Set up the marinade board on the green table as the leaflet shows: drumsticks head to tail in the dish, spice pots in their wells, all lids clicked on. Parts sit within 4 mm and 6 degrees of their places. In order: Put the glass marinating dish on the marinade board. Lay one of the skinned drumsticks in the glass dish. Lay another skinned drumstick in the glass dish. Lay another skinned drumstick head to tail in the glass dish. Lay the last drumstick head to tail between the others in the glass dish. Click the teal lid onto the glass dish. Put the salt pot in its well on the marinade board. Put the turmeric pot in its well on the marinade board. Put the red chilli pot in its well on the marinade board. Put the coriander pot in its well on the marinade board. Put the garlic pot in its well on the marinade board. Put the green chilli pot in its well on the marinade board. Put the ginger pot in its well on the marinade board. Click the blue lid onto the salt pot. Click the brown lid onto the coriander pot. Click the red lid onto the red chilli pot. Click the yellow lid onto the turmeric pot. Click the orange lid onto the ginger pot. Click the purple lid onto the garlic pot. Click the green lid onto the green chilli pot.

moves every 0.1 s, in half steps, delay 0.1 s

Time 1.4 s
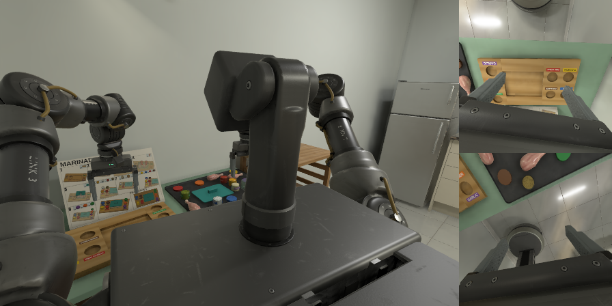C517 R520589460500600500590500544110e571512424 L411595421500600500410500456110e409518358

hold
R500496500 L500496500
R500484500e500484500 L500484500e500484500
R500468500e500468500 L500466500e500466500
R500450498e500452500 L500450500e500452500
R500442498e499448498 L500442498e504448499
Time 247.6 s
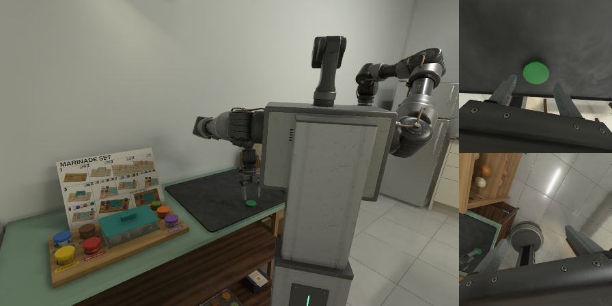C517 R672562545500600500597500478110e689484485 L534647519509598481590500543071e471560539

L499536498
L498534501
L498530500
L500524500
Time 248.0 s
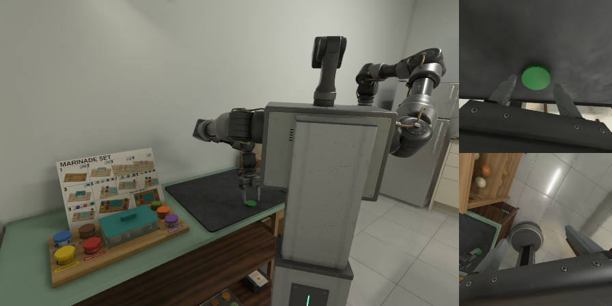C517 R672562545500600500597500478110e689484485 L534653519509598480590500543071e471564538

hold
L500504500
hold
L500500500500500500473
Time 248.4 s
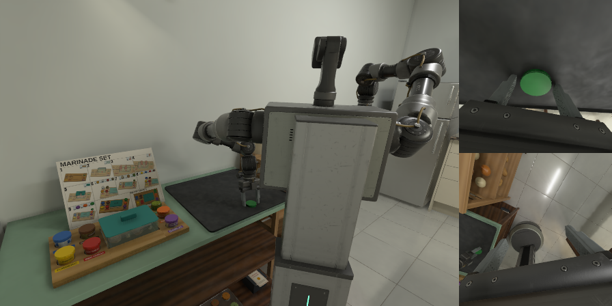C517 R672562545500600500597500478110e689484485 L534656519509598480590500543071e471566537

L500500500
hold
hold
hold
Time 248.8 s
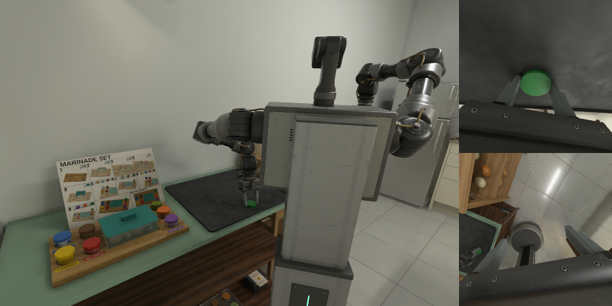C517 R672562545500600500597500478110e689484485 L534656519509598480590500543056e471566537

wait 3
L494478499500496500500
L482456496500492500500e474462498
L452440493500484500500
L421444485498474500500
L399458482498466500500
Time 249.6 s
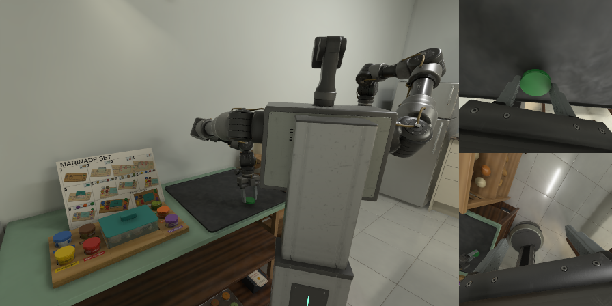C517 R673562546500600500597500478110e689484485 L530650518510598481588500548056e466561536

L387472481500462500500
L385484481500462500500
L385490481500462500500
L385494481500462500500
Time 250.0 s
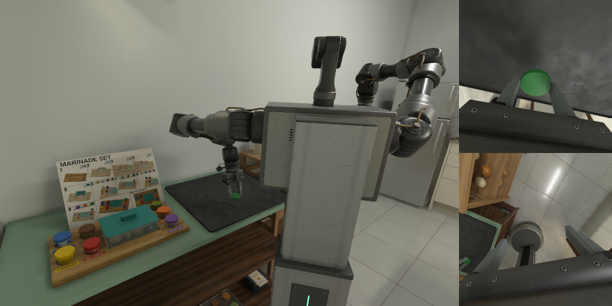C517 R672562545500600500597500478110e689484485 L510643515515598484574499567056e443554519

L383494480500460500500
L383494480500460502500
L385494481500460500500
L383494480500460500500
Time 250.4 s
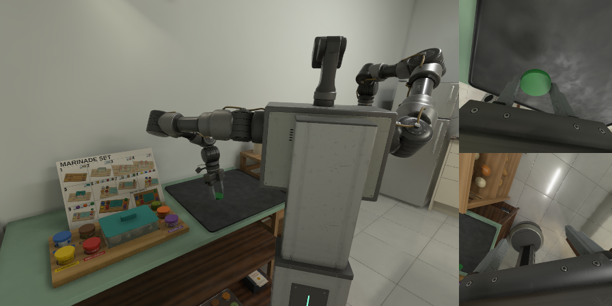C517 R672562545500600500597500478110e689484485 L488642511519598488554500584056e426548493

L383494482500462500500
Re500500500 L383494482500462502500e477472390
L383496482500462502500
L385496483500460500500
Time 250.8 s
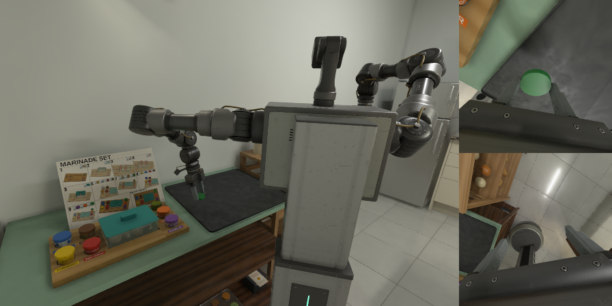C517 R672562545500600500597500478110e689484485 L465641507521597493531500595056e420541470

L381494482500460500500
L381494482502460500500e500484430
L381494482501460502500e502490441
L385496481500460502500e502496455
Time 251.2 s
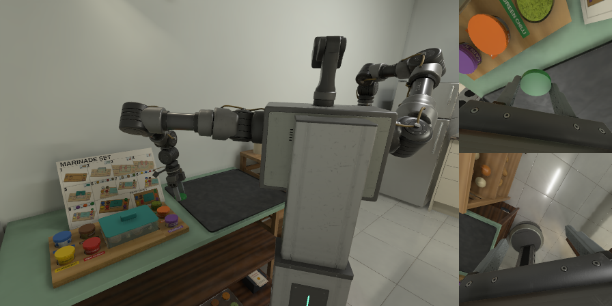C517 R672562545500600500597500478110e689484485 L443640504522597499505500600056e419537455

L389498482500462502500
L407502486500470500500
L429506489500478500500
L460506495500488500500
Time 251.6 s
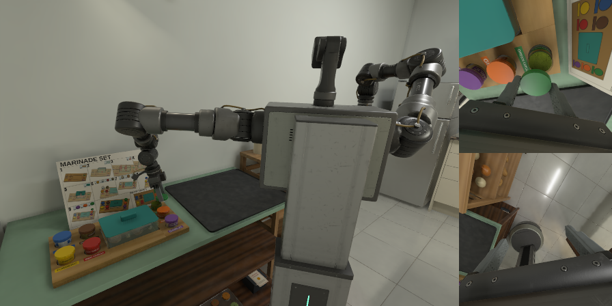C517 R672562545500600500597500478110e689484485 L422640500522597505481500598056e419536448

L486502499500494502500
hold
hold
hold
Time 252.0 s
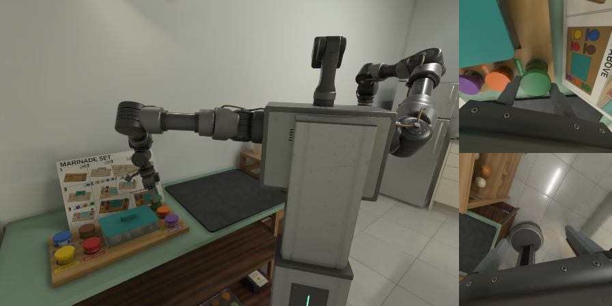C517 R672562545500600500597500478110e689484485 L417640500521598506475500597056e419536448

L500510498
L500520498500502500500
L500524500500506500500
L500520502500512500500
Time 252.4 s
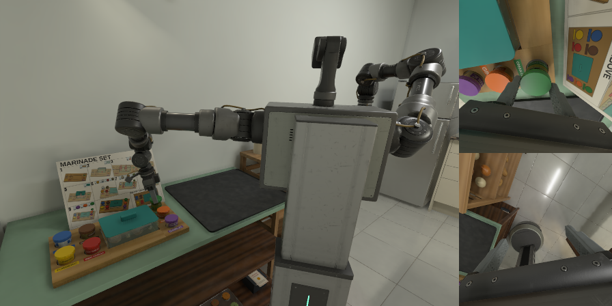C517 R672562545500600500597500478110e689484485 L417642499521598505475500597056e419537449

L500514500500520500500
L502510500500524500500
L502508500500524500500
L500508500500522500500
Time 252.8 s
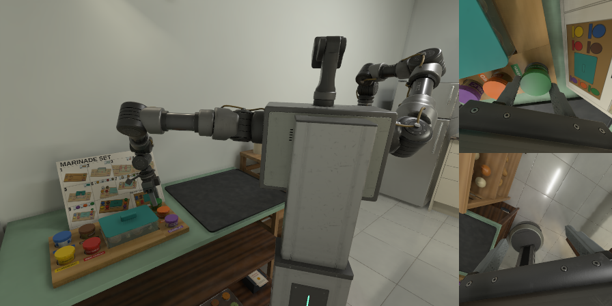C517 R672562545500600500597500478110e689484485 L417645500522598503486500599056e419537452

L500506498500514500500
L500502498
L500502498500502500500
hold
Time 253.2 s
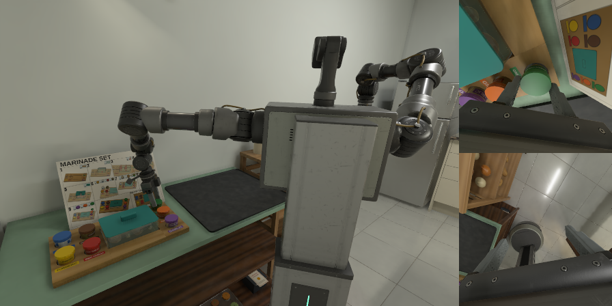C517 R672562545500600500597500478110e689484485 L417646500522598501496500600056e419537455

hold
L500502500
L500506500
L500512500
L502518500
L502526500
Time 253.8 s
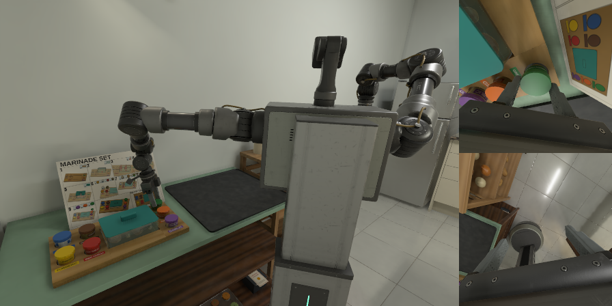C517 R673562545500600500597500478110e689484485 L417646500522598501497500600056e419537455

L502528499
L502528499
L502516499
L500498498
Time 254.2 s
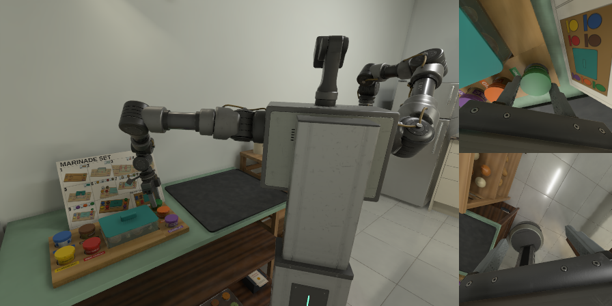C517 R673562545500600500597500478110e689484485 L417646500521598502497499600056e419537455

L499488498e499500485
L498486500
hold
hold
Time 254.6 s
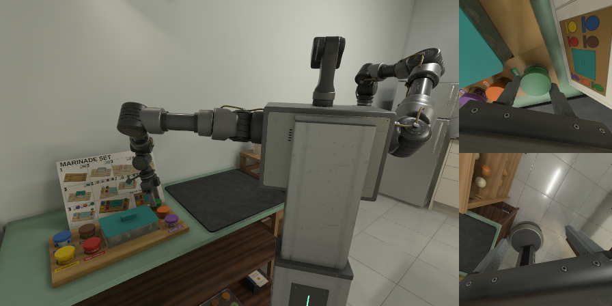C517 R672562546500600500597500478110e689484485 L416645500522598501497500600056e419537454

L502498499
hold
hold
hold
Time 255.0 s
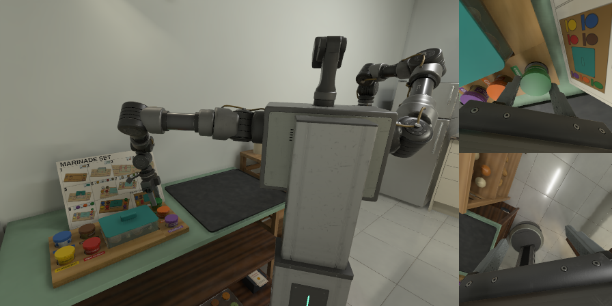C517 R672562545500600500597500478110e689484485 L417645500522598501497500600056e419537454

hold
hold
hold
hold
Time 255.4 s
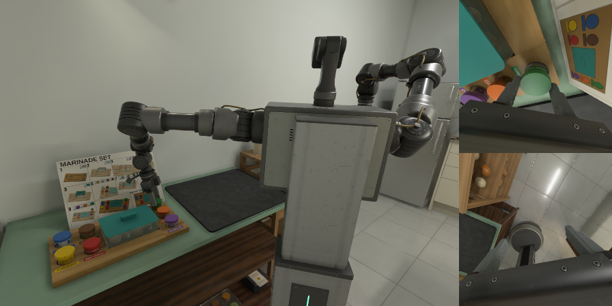C517 R672562545500600500597500478110e689484485 L417645499522598501497500600056e419537454

L500508500
L500516500500500500510
L500514500
hold
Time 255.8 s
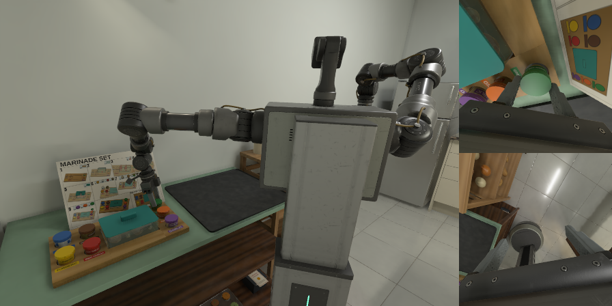C517 R672562545500600500597500478110e689484485 L417646499522598501497500600056e419538454

hold
L500498500
L500480500
L500458498
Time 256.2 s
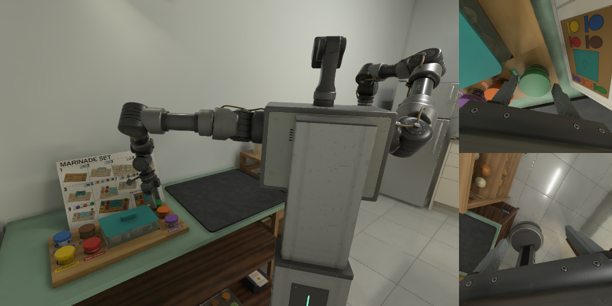C517 R672562546500600500597500478110e689484485 L417647500522598501497500600066e419538455

L502434500
L502424500
L500432500
L500450500
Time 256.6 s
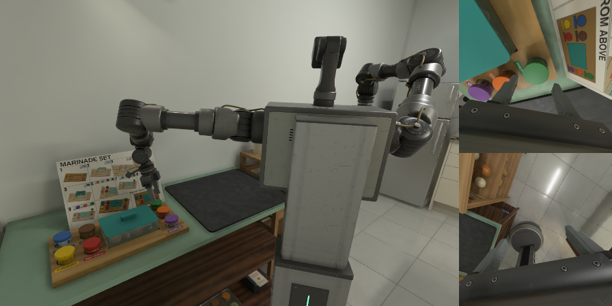C517 R672562545500600500597500478110e689484485 L417636500522598501497500600066e419534450

L500472500
hold
hold
hold
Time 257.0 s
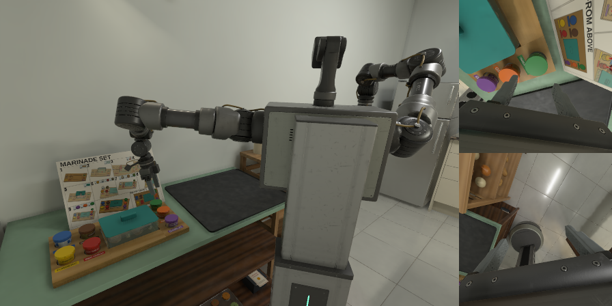C517 R672562545500600500597500478110e689484485 L417629499522598501497500600066e419532448

L526496510499500504524e499508496
L555494521500500508500
L584490534501500513500
L601488541499500514500
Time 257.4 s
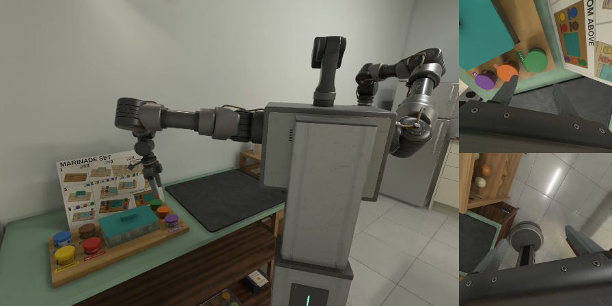C517 R672562545500600500597500478110e689485485 L421629501520598501497500600070e419533447

L609486544499500514500
L609486544499500514500
L609486544501500515500
L605488542501500515500
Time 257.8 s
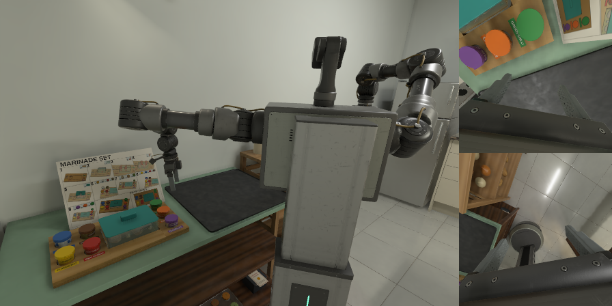C517 R672562545500600500597500478110e689484485 L441627509510600500497500600090e419534455

L590490536499500512500
L569492529500500510500
L538496515
L515498506
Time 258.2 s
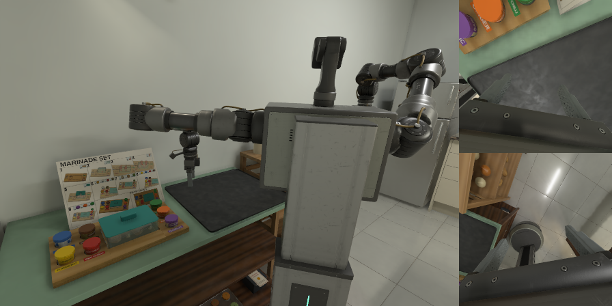C517 R672562546500600500597500478110e689484485 L458625517501600500497500600090e420539473

hold
hold
hold
hold
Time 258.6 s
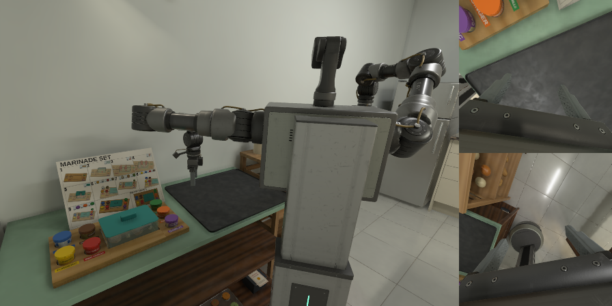C517 R672562545500600500597500478110e689484485 L460624517500600500497500600090e420540475

hold
hold
hold
hold
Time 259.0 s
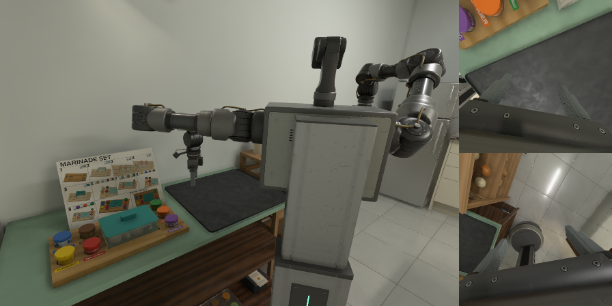C517 R672562545500600500597500478110e689484485 L460624517500600500497500600090e420540475

hold
hold
hold
hold
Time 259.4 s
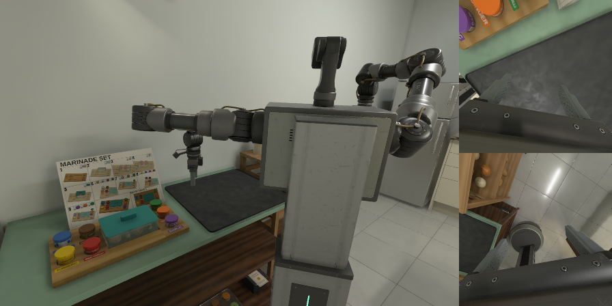C517 R672562545500600500597500478110e689484485 L460624517500600500497500600090e420540475

hold
hold
hold
hold
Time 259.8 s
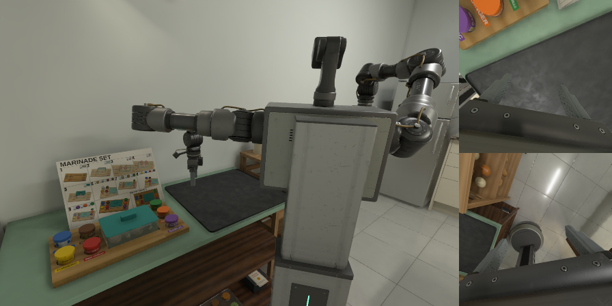C517 R672562545500600500597500478110e689484485 L460624517500600500497500600090e420540475

done
